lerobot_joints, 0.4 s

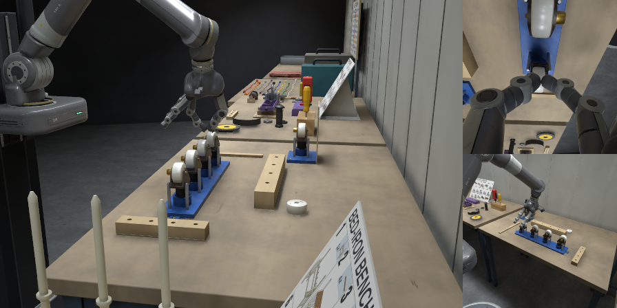R joints -9 34 -15 91 6 73 135, 643 49 154, -4 26 -97, -99 -13 0, 0, tips 0 -11 176, 30 125 157, 0 12 178, -30 125 157. Torso joints 768. Base. Camera 1142 -1265 443, -30 92 -26, 95 31 -1
{"j1.pos": -8.7, "j2.pos": 33.8, "j3.pos": -14.9, "j4.pos": 90.7, "j5.pos": 5.7, "j6.pos": 73.5, "j7.pos": 134.8, "grip.pos": 0, "thumb_x.pos": 0.0, "thumb_y.pos": -10.9, "thumb_z.pos": 176.4, "index_x.pos": 30.3, "index_y.pos": 124.6, "index_z.pos": 157.0, "middle_x.pos": 0.0, "middle_y.pos": 12.0, "middle_z.pos": 178.2, "ring_x.pos": -30.3, "ring_y.pos": 124.8, "ring_z.pos": 156.8, "t1.pos": 767.7, "forward.pos": 0.0, "left.pos": 0.0, "turn_left.pos": 0.0}

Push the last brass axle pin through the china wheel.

{"j1.pos": -8.4, "j2.pos": 35.3, "j3.pos": -14.7, "j4.pos": 91.4, "j5.pos": 7.3, "j6.pos": 70.9, "j7.pos": 134.5, "grip.pos": 0, "thumb_x.pos": 0.0, "thumb_y.pos": -1.3, "thumb_z.pos": 172.7, "index_x.pos": 30.3, "index_y.pos": 117.7, "index_z.pos": 163.0, "middle_x.pos": 0.0, "middle_y.pos": -2.5, "middle_z.pos": 172.8, "ring_x.pos": -30.3, "ring_y.pos": 117.8, "ring_z.pos": 162.8, "t1.pos": 767.7, "forward.pos": 0.0, "left.pos": 0.0, "turn_left.pos": 0.0}
